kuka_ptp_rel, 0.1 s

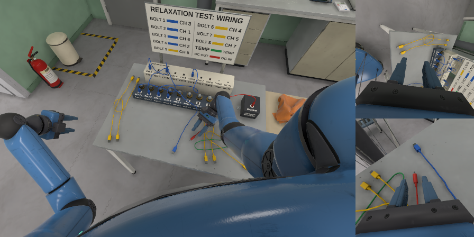R joints 26 26 41 31 -107 39, 433 -268 892, -31 70 -64, 92 40 0, 36. L joints 17 14 112 26 -106 -134, 556 265 1124, 40 -32 -86, 67 -54 51, 40. Torso joints 838. Base. Head -21 60. Camera 92 -24 1747, 46 -18 -87, -36 -93 0

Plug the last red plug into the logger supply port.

R: PTP_REL {A1 -0.53, A2 -0.45, A3 -0.46, A4 0.21, A5 1.03, A6 -0.07}
R: GRIP(22.6)
